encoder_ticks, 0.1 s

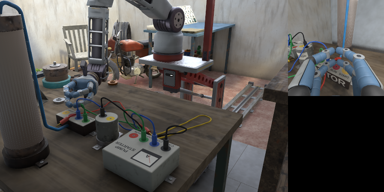R joints 6 58 115 145 80 -87, 961 69 86, 88 48 -7, 48 -88 2, 1, tips 18 -10 146, 18 7 146, -18 9 146, -18 -8 146. Torso joints 421. Camera 1405 703 395, -73 -57 -38, -61 80 -1
2118,2707,3355,3696,2958,1057,1,18,-10,146,18,7,146,-18,9,146,-18,-8,146,421

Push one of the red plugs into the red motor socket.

2139,2684,3353,3619,2905,998,27,18,-22,146,18,22,147,-18,21,146,-18,-21,146,421
